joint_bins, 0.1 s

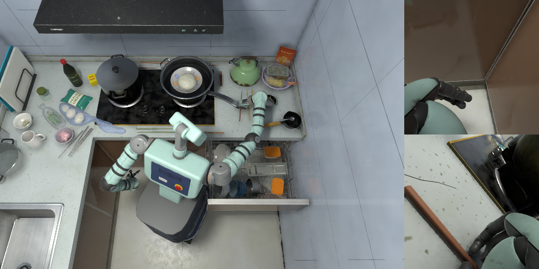R joints 87 36 -32 44 133 -115 -50, 673 -154 799, 9 8 -99, -30 95 5, 5, tips 15 27 90, 15 52 91, 5 37 62. L joints -44 25 -21 92 99 44 42, 34 389 436, 79 8 -61, 48 -70 53, 81, tips 13 10 103, 18 -89 104, 3 -89 105. Torso joints 102. Base. Camera -290 -319 2390, 38 18 -91, 43 -90 0

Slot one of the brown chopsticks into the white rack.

128 128 128 128 128 128 128 8 128 130 128 128 126 128 128 128 128 128 128 128 128 128 128 128 255 128 128 128 128 128 128 128 128 128 128 128 128 128
